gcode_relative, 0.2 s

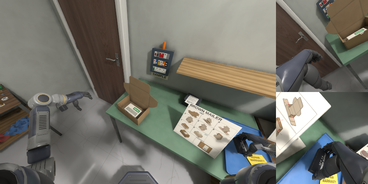R 293 -608 73, 0 0 -100, 94 -34 0, 81, tips 15 -1 126, 21 95 126, 4 96 125, -13 95 121, -28 94 107. L 538 371 164, 21 -12 -97, -84 48 -24, 85, tips 15 3 124, 21 -96 126, 4 -96 126, -12 -98 122, -27 -95 107. Base. Head 0 43. Camera 116 0 668, 73 0 -68, 0 -100 0

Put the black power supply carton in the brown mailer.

T1 G91 G1 X-12.4 Y-10.3 Z42.8 A-0.4 B-0.4 C-0.4 S66.1
